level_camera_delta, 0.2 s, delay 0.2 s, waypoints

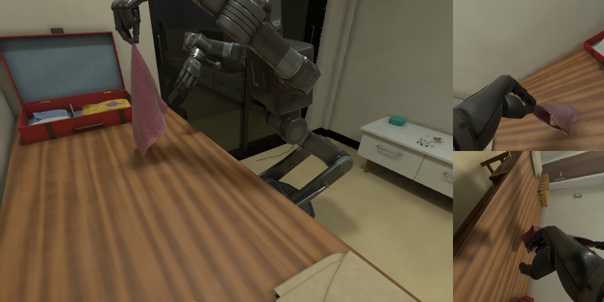R -179 299 991, -61 77 -18, 29 0 -96, 36, tips 15 21 124, 21 73 125, 4 72 125, -12 73 122, -27 75 109. L -277 80 788, 0 100 0, 73 0 69, 0, tips 11 -37 126, 24 -48 125, 7 -54 127, -10 -43 56, -22 -42 51. Base. Camera 471, 0 51 86, 100 0 0

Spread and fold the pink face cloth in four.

R500501500500500500499m500500500r499501500l500500501 L500500501t506481494i498504498m499509495r500500500l500500500 B500500500
